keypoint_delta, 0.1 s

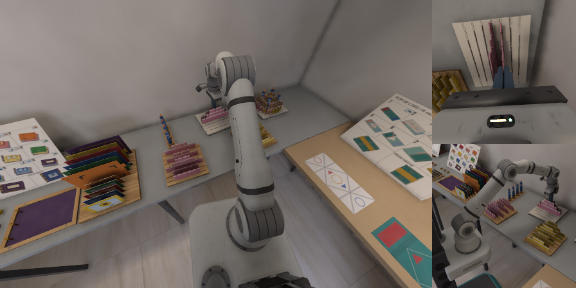R -14 576 736, 0 100 1, -46 -1 89, 1. Camera 1482, 0 79 61, 100 0 0

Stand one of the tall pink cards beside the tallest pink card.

R500501500505499491496499509
